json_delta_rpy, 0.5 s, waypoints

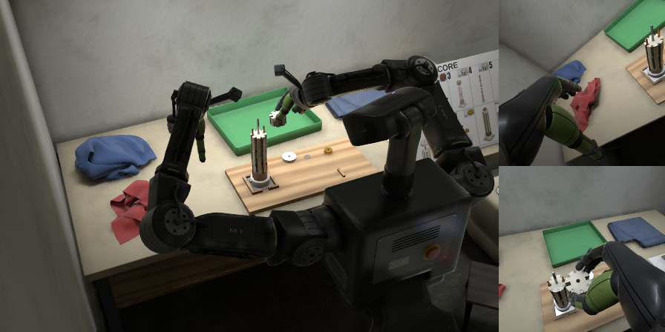R 471 84 287, 34 44 -83, 80 -60 0, 38, tips 15 19 124, 24 73 125, 6 72 125, -10 43 56, -22 41 51. L 378 354 328, 0 0 -100, -100 0 0, 96, tips 15 12 123, 21 -106 124, 4 -106 125, -13 -107 122, -28 -104 102. Base. Camera -787 631 1180, 74 -27 -62, -37 -93 -4

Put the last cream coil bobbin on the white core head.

{"right": {"position": {"x": 9.1, "y": 4.4, "z": 8.3}, "rotation": {"roll": 0.0, "pitch": -0.2, "yaw": 0.3}, "grip": 0.25, "thumb": {"thumb_x": 3.3, "thumb_y": 33.3, "thumb_z": -11.1}, "index": {"index_x": -1.9, "index_y": -17.4, "index_z": -4.3}, "middle": {"middle_x": -0.2, "middle_y": -17.7, "middle_z": -6.2}, "ring": {"ring_x": -0.1, "ring_y": 0.7, "ring_z": -0.3}, "little": {"little_x": 0.4, "little_y": 0.0, "little_z": -0.1}}, "left": {"position": {"x": 0.2, "y": 0.8, "z": -0.5}, "rotation": {"roll": 0.1, "pitch": 0.0, "yaw": 0.0}}, "base": {"forward": 0.4, "left": 0.7, "turn_left": 0.0}}
